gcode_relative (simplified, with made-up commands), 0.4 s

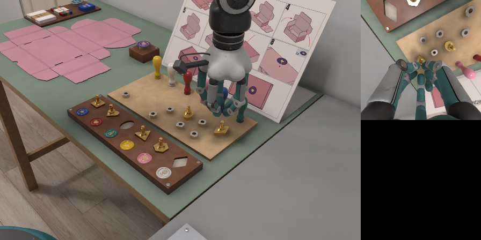R 662 -268 83, 0 1 -100, 91 42 0, 17, tips 0 -17 147, 15 -5 147, 10 13 147, -9 13 146, -16 -5 146. Camera 248 -753 527, 43 67 -61, 85 -53 1

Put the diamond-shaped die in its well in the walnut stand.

G91 G1 X4.0 Y-0.6 Z0.5 A0.0 B0.3 C0.1 S17.0
